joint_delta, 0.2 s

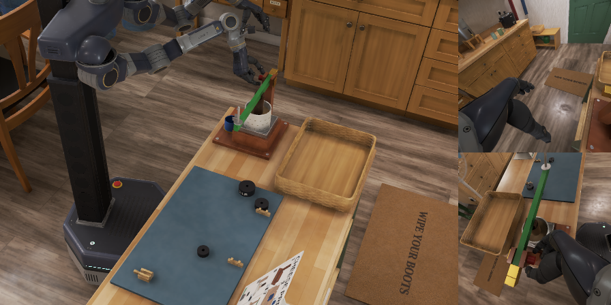R joints -64 73 44 48 -74 -94 151, 575 130 226, 70 24 -68, -20 -84 -50, 19, tips 15 24 124, 15 71 125, 7 43 72, -10 40 64, -21 39 59. L joints 59 63 -44 103 43 -100 52, 524 349 292, 18 -27 -95, -82 -57 1, 96, tips 15 12 123, 21 -106 124, 4 -106 125, -13 -107 122, -28 -104 102. Torso joints 570. Base. Camera 695 -1633 1450, -9 73 -68, 99 15 3

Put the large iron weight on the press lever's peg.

R494498499509500496498503t500495500i500504500m499500502r500500502l500500500
